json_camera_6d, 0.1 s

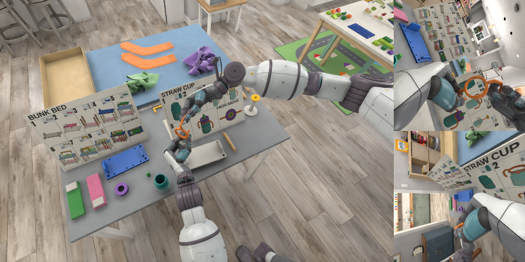R -42 -51 723, -44 76 -48, -64 11 76, 0, tips 21 45 153, 24 71 155, 9 55 79. L -48 28 809, 39 -77 50, 88 15 -44, 0, tips 22 -45 153, 25 -68 155, 9 -55 80. Camera 896, 1 -53 -85
{"right": {"position": [-0.042, -0.051, 0.723], "rotation": [-0.631, -0.644, -0.432, -0.637, 0.112, 0.763], "gripper": 0.000, "thumb": [0.021, 0.045, 0.153], "index": [0.024, 0.071, 0.155], "middle": [0.009, 0.055, 0.079]}, "left": {"position": [-0.048, 0.028, 0.809], "rotation": [-0.267, -0.615, -0.742, 0.883, 0.152, -0.444], "gripper": 0.000, "thumb": [0.022, -0.045, 0.153], "index": [0.025, -0.068, 0.155], "middle": [0.009, -0.055, 0.080]}}

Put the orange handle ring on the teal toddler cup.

{"right": {"position": [-0.042, -0.050, 0.723], "rotation": [-0.631, -0.644, -0.432, -0.637, 0.112, 0.763], "gripper": 0.006, "thumb": [0.021, 0.038, 0.153], "index": [0.023, 0.079, 0.155], "middle": [0.009, 0.054, 0.082]}, "left": {"position": [-0.048, 0.027, 0.809], "rotation": [-0.267, -0.615, -0.742, 0.883, 0.152, -0.444], "gripper": 0.000, "thumb": [0.023, -0.056, 0.149], "index": [0.027, -0.056, 0.151], "middle": [0.009, -0.056, 0.078]}}
